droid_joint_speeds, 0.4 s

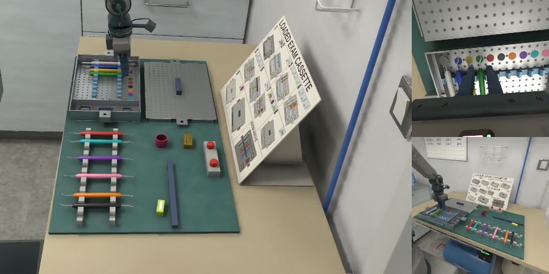R joints -57 41 -36 105 33 39 5, 519 252 45, 10 0 -99, -3 -100 0, 20. Torso joints 578. Base. Camera 492 -1229 949, 16 78 -61, 99 -12 10

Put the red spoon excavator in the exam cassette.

[-0.01, -0.10, -0.06, 0.03, -0.07, 0.06, 0.00, 0.77, 0.000, 0.000, 0.000, 0.000]
